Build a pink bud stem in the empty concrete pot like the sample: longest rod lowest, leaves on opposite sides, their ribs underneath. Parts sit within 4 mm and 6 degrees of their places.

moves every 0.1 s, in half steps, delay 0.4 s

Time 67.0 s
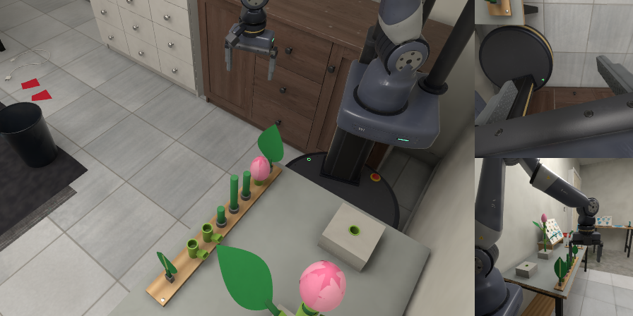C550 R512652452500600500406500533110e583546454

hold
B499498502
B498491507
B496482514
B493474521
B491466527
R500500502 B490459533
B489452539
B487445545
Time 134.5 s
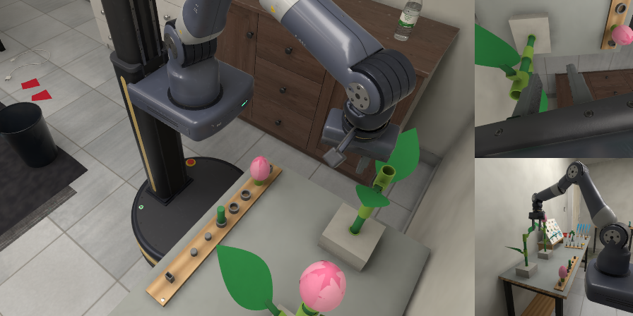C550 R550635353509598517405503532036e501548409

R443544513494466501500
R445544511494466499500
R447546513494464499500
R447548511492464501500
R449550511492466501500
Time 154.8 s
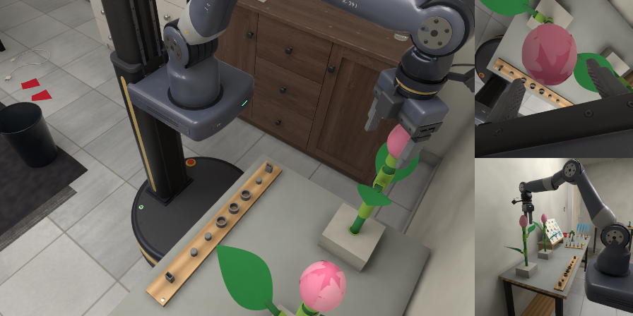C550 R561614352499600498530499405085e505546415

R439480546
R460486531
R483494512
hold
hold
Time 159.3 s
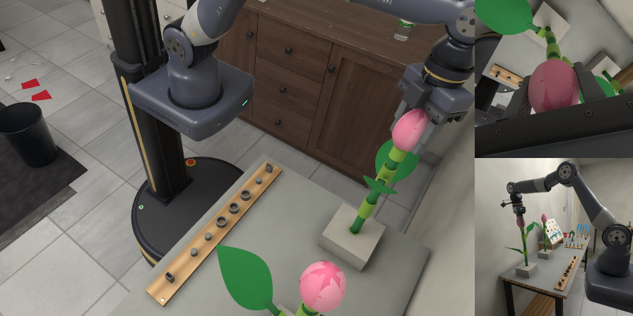C550 R581620358491599487531491405054e519553416

R491502489511500493500
R491502493507500495500
hold
hold
hold
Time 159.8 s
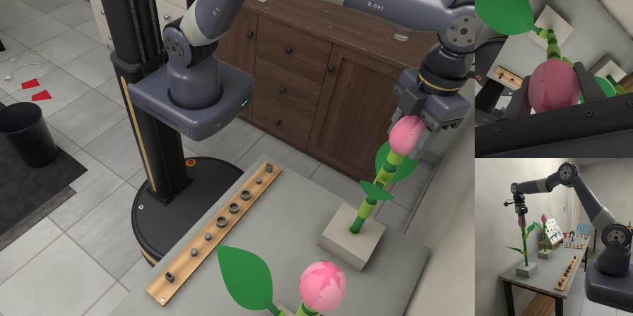C550 R578620355497600496530497405054e516553412

R498502498500500500516
hold
hold
hold
hold
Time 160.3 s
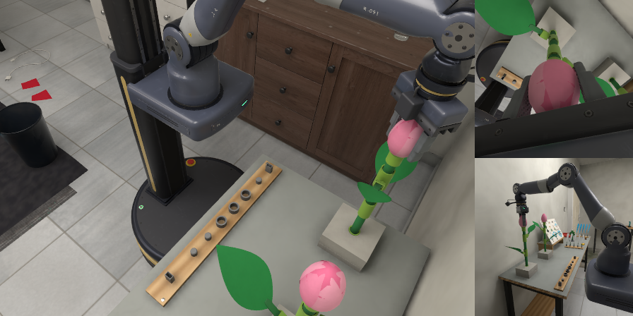C550 R578620354499600498530499405054e516553412

hold
R486494498500500500515
R464482490
R438472488
R416468491
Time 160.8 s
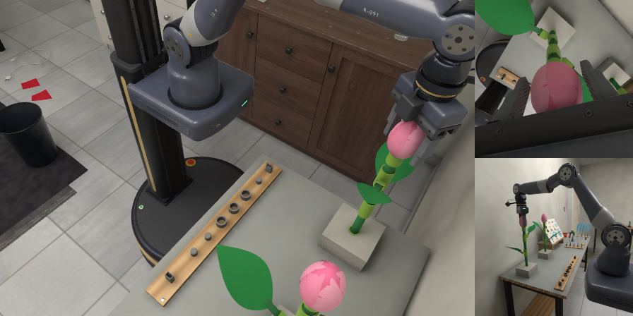C550 R577621354499600498530499405075e516553412

R408468508
R414468535
R418468555
R417470561
R425474558
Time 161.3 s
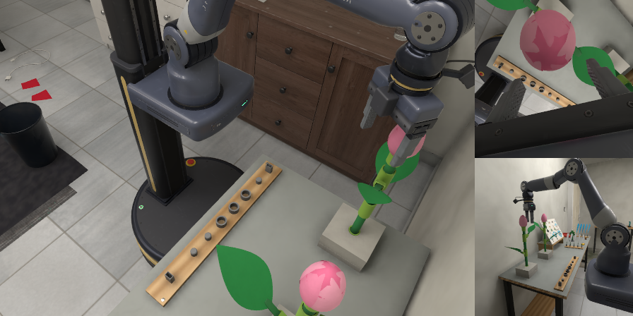C550 R558613353499600498530499405085e504546416

R441478546
R461486529
R481494512
hold
hold
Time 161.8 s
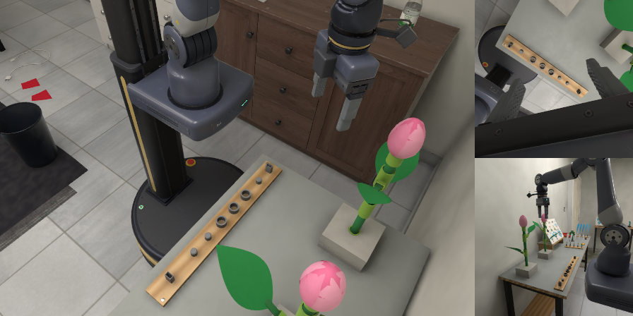C550 R541607367499600498530498405085e488536433

hold
hold
hold
hold
hold
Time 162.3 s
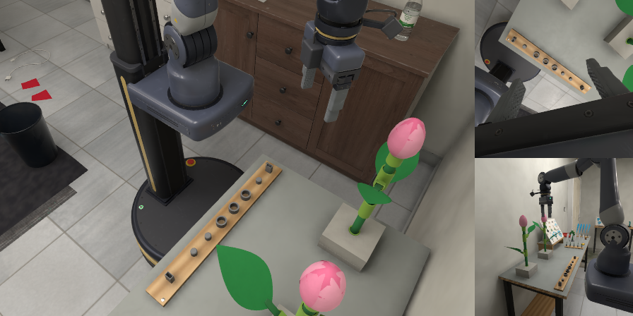C550 R538606369499600498530499405085e486535434

hold
hold
hold
hold
hold
